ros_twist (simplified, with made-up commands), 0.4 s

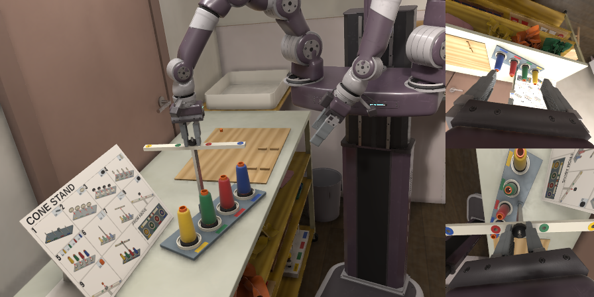R 399 -421 278, 0 0 -100, 47 -88 0, 27. L 282 -62 295, 19 -57 -80, 95 31 1, 94. Base. Camera 1331 353 795, -74 -53 -42, -52 84 -13

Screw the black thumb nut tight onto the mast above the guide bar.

right_twist: {linear: {x: 0.000, y: 0.000, z: 0.000}, angular: {x: 0.00, y: 0.00, z: -0.09}}
right_gripper: {position: 0.020}
left_twist: {linear: {x: 0.000, y: 0.000, z: 0.000}, angular: {x: 0.00, y: 0.00, z: 0.00}}
left_gripper: {position: 0.094}
cmd_vel: {linear: {x: 0.000, y: 0.000}, angular: {z: 0.000}}
